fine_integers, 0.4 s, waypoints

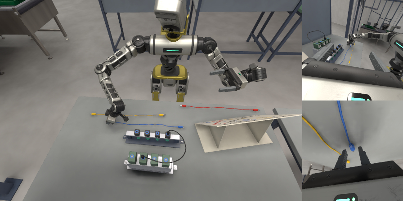R 469 -405 31, -1 -53 -85, 100 -1 0, 35. L 365 222 335, 20 -98 -7, -98 -20 -1, 110. Base. Camera 885 -36 842, -59 -10 -80, -10 99 -5
46890,-40539,3074,19133,18986,-5508,3459,36535,22246,33545,14086,-11629,13266,11000,0,0,0

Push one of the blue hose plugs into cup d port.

46829,-40780,1823,19121,18989,-5488,3459,36517,22231,33551,14086,-11629,13266,11000,3,1,2
